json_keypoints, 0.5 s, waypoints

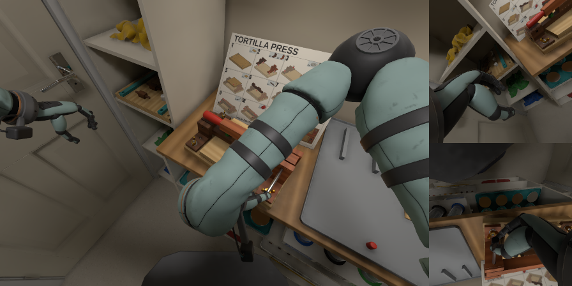R 291 -111 112, 28 -91 -31, 31 39 -87, 5, tips 13 28 104, 13 52 105, 5 38 53. L 429 345 177, 0 0 -100, -94 34 0, 38, tips 13 -14 104, 20 -64 105, 5 -65 105. Base. Camera 140 3 508, 61 1 -79, 1 -100 0
{"right": {"points": [257.6, -1.5, 150.1, 287.1, -115.3, 123.1, 294.7, -105.7, 101.9], "thumb": [13.4, 27.8, 103.8], "index": [13.3, 52.1, 105.1], "middle": [5.3, 37.7, 52.9]}, "left": {"points": [429.8, 345.3, 297.1, 402.0, 354.7, 177.2, 456.6, 334.9, 177.1], "thumb": [12.6, -13.6, 104.3], "index": [20.0, -63.9, 105.5], "middle": [5.2, -64.6, 105.4]}, "base": [0.0, 0.0, 0.000]}

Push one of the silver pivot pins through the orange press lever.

{"right": {"points": [267.7, -8.4, 149.6, 297.9, -121.3, 120.7, 304.1, -113.5, 103.4], "thumb": [13.7, 33.5, 102.0], "index": [14.2, 45.7, 103.3], "middle": [5.3, 37.8, 52.9]}, "left": {"points": [429.9, 345.2, 297.1, 401.9, 354.8, 177.2, 456.9, 334.9, 177.0], "thumb": [12.8, -13.0, 104.4], "middle": [4.9, -64.8, 105.4]}, "base": [-0.1, -0.1, 0.000]}
